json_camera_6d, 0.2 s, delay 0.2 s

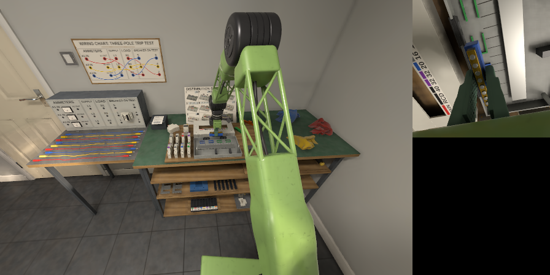R 65 -17 1020, 0 78 63, 7 63 -78, 15. Base. Head 3 38. Camera 694, 0 -78 -62
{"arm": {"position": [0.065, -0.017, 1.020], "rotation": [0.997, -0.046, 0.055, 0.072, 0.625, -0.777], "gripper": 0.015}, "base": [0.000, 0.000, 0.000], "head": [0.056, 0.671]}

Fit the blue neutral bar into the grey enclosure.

{"arm": {"position": [0.005, 0.010, 1.031], "rotation": [0.997, -0.046, 0.056, 0.073, 0.619, -0.782], "gripper": 0.000}, "base": [0.000, 0.000, 0.000], "head": [0.055, 0.671]}
